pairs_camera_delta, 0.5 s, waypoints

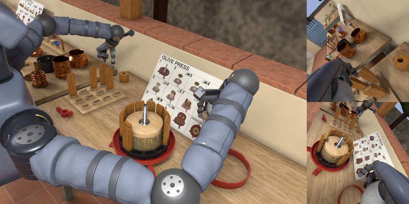R 163 62 838, -4 83 56, -27 -55 79, 49, tips 15 3 125, 15 90 125, 6 44 75, -10 40 66, -22 39 60. L -238 -212 1447, -5 83 55, 66 44 -61, 40, tips 15 -9 124, 15 -84 126, 6 -43 74, -10 -40 66, -21 -39 59. Base. Camera 833, 4 -83 -56

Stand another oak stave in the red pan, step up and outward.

R: position x=+0 y=+0 z=+0 thumb thumb_x=+0 thumb_y=+0 thumb_z=+0 index index_x=+0 index_y=+0 index_z=+0 middle middle_x=+0 middle_y=+0 middle_z=+0 ring ring_x=+0 ring_y=+0 ring_z=+0 little little_x=+1 little_y=+0 little_z=-1 | L: position x=-1 y=+6 z=+11 rotation rx=+0.6 ry=-0.6 rz=-0.8 grip=+1 thumb thumb_x=+0 thumb_y=+0 thumb_z=+0 index index_x=+0 index_y=+0 index_z=+0 middle middle_x=+0 middle_y=+0 middle_z=+0 ring ring_x=+0 ring_y=+0 ring_z=+0 little little_x=+0 little_y=+0 little_z=-1 | base forward=+0 left=+0 turn_left=+0.0
